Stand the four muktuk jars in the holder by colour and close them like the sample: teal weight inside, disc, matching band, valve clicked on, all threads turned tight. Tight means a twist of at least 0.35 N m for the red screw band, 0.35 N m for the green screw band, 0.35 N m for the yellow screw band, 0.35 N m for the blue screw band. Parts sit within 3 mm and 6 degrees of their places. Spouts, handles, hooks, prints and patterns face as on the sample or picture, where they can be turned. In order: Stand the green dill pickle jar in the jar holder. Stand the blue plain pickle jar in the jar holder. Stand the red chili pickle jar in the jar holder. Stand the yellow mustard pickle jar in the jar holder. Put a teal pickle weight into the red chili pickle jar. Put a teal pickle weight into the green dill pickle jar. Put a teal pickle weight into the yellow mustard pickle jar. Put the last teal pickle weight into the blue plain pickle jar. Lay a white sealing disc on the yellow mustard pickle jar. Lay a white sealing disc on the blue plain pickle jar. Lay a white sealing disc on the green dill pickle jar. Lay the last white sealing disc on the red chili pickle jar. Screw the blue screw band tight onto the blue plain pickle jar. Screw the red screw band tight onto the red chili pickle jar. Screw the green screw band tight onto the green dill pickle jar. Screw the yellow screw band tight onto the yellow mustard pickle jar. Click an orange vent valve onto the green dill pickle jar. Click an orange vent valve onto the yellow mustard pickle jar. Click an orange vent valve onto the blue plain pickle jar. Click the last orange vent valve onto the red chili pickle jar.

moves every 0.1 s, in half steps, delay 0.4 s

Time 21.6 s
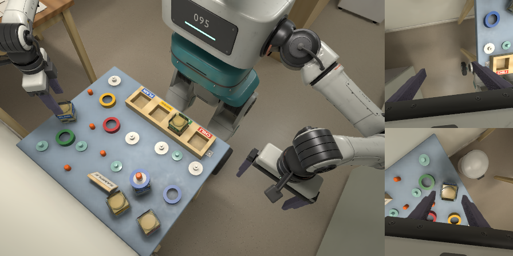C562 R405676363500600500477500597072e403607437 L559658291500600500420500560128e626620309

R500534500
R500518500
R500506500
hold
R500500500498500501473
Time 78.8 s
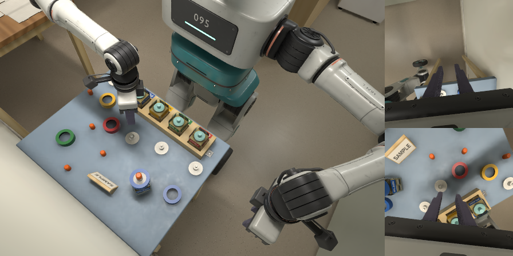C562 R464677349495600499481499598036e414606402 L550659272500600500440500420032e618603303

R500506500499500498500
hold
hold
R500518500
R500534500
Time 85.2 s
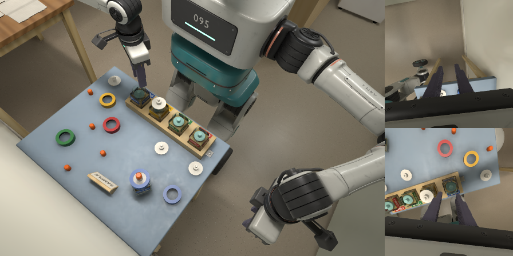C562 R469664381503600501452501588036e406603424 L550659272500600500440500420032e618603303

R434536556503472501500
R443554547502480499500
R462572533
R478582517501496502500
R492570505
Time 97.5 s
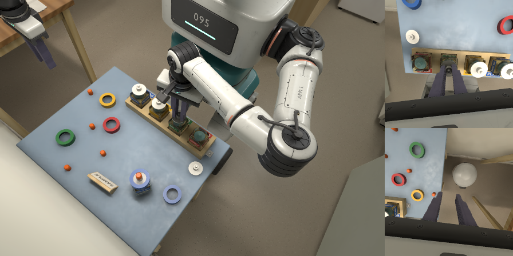C562 R397659389500600500421500561036e406608462 L503674353500600500409500542017e551601295

L500500500500500500520
hold
hold
hold
hold
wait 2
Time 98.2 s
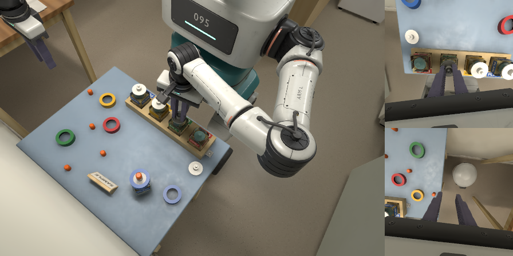C562 R397659389500600500421500561036e406608462 L503675353500600500409500542036e551601295

hold
L501472497
L503446491
L512446468
L526464442
L533504426e585506480
L535542419
L535560419
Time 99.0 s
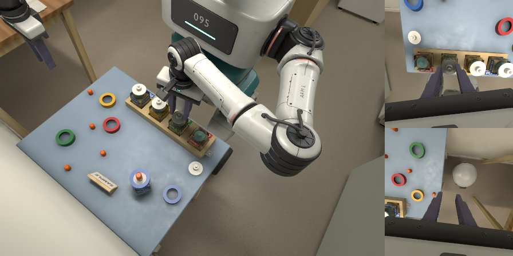C562 R397660389500600500421500561036e406608462 L504669353500600500409500542037e552598295

L534562420
L533564423
L530566430
L521560452
L511548473
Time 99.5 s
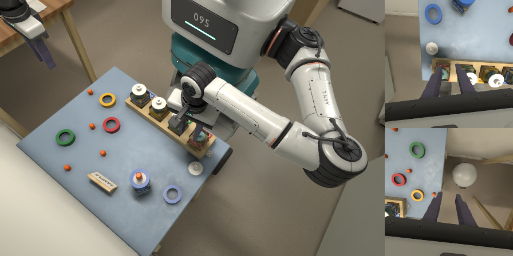C562 R397660389500600500421500561036e406608462 L512673333500600501409499542037e575602291

L503526491
L501508497
hold
hold
L501516502
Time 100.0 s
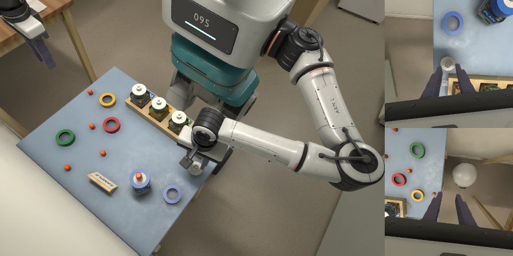C562 R397659389500600500421500561036e406608462 L519689318500600501409500542037e589611291

L501534502
L502538499
L500532500
L500518500
hold
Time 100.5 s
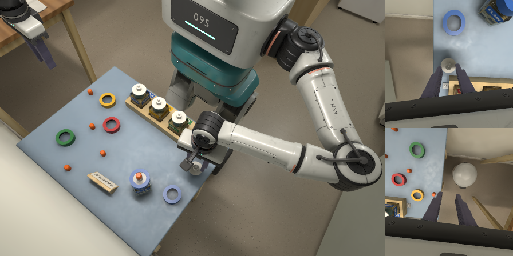C562 R397659389500600500421500561036e406608462 L519693318500600500409500542037e589612291

L500500500
L500500500500500500475e497494499
Le497494499
hold
hold
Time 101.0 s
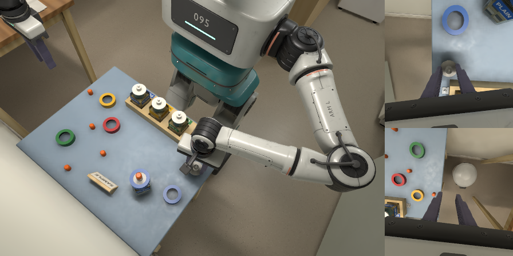C562 R397659389500600500421500561036e406608462 L519698317500600500409500542037e588615291

hold
hold
hold
L500500500500500500492
hold
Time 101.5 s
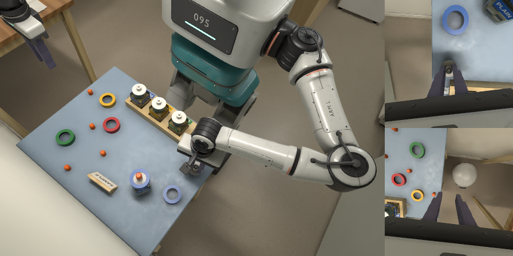C562 R397659389500600500421500561036e406608462 L519698317500600500409500542017e588615291

hold
L500478500
L500454500
L501432502
L499418503
L500414512
L502418525e496458501
L503432548e481460500
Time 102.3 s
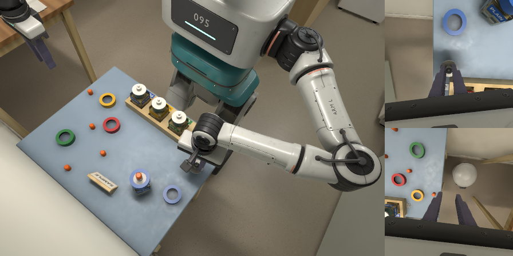C562 R397659389500600500421500561036e406608462 L519692317500600500409500542017e589613291

L505450569
L504474579
L505496576
L505516554
L503526529
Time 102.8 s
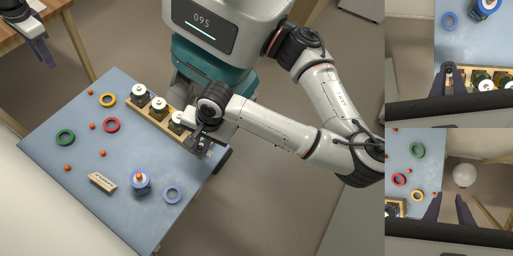C562 R397660389500600500421500561036e406608462 L520670325499600500409500542017e588602291

L500518512
hold
hold
L500500500
hold
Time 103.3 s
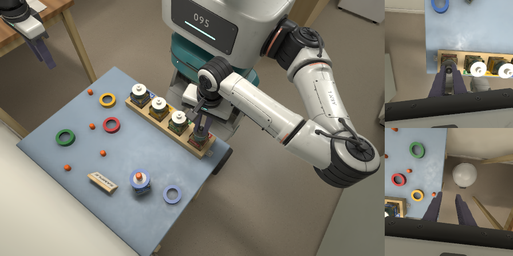C562 R397659389500600500421500561036e406608462 L521672340500600500409500542017e578601291

L502506499
L503510501
L501510502
L500510500
L500510500
L500508500
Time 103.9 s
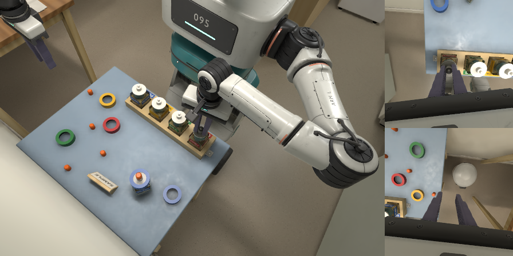C562 R397659389500600500421500561036e406608462 L521673340500600500409500542017e578601291

hold
hold
hold
L500500500500500500520
hold
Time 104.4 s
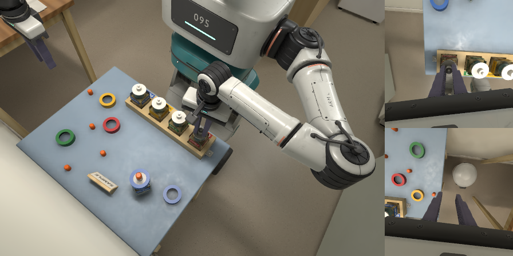C562 R397659389500600500421500561036e406608462 L521675340500600500409500542017e577603291

hold
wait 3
L498478494500494500500
L495458484500486500540
L481468460500476500500e514480503
L469494434500470500500e516494502
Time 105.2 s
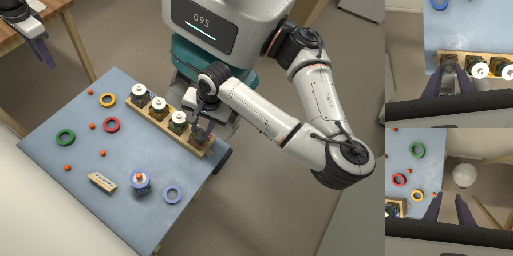C562 R397659389500600500421500561036e406608462 L521675340500600500409500542037e577603291

L466520422500466500500e510508501
L464536423500466500500
L465544425500466500500
L465546425498466501500
L464546423498466501500
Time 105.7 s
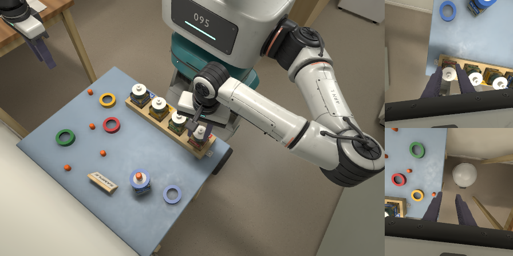C562 R397660389500600500421500561036e406608462 L517670332500600500404500526037e580600291

L465546425498466501500
L467548428498466501500
L469546434498466501500
L477540450498466501500
L485532469498462501500
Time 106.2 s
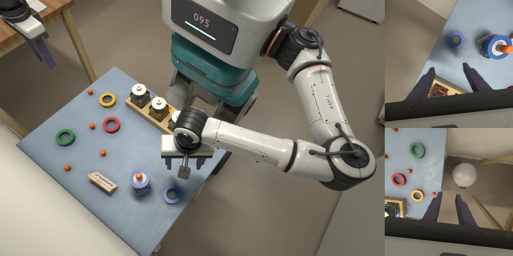C562 R397659389500600500421500561036e406608462 L507681310500600501400500493077e579606290

L493518486498436501500
L498506497498414501500e500498500
L498500501498440501500
hold
L500500500500498500500
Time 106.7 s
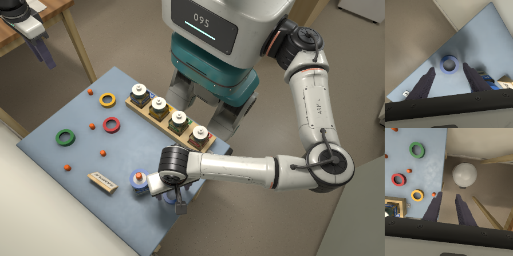C562 R397660389500600500421500561036e406608462 L500692295500600501408501460077e574612290

hold
L500502500500500500500
L501516502
L502530503
L501532502
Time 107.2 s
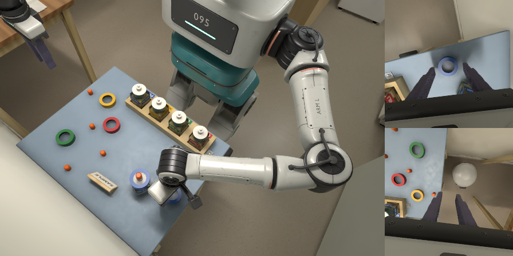C562 R397660389500600500421500561036e406608462 L500693295500600500432500426077e574612290

L500528500
L500516500
hold
hold
L500500500500500500473
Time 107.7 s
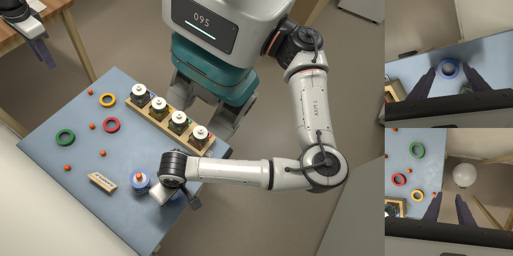C562 R397659389500600500421500561036e406608462 L500699295500600500432500426077e573614291

hold
hold
hold
hold
hold
hold
